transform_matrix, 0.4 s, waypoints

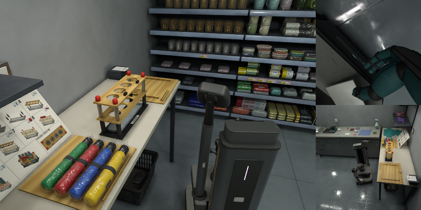R 281 -39 255, -90 0 -43, 43 0 -90, 41, tips 12 13 104, 18 66 106, 4 66 105. Base. Camera -883 332 1524, 86 6 -51, 6 -100 -2
matrix: -0.002 0.432 -0.902 0.281 1.000 -0.002 -0.003 -0.039 -0.003 -0.902 -0.432 0.255; gripper: 0.041; thumb: 0.012 0.013 0.104; index: 0.018 0.066 0.106; middle: 0.004 0.066 0.105
base: 0.000 0.000 0.000

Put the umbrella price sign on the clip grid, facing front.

matrix: 0.001 0.421 -0.907 0.252 1.000 0.004 0.003 -0.037 0.005 -0.907 -0.421 0.250; thumb: 0.012 0.012 0.104; index: 0.018 0.066 0.105; middle: 0.004 0.067 0.105
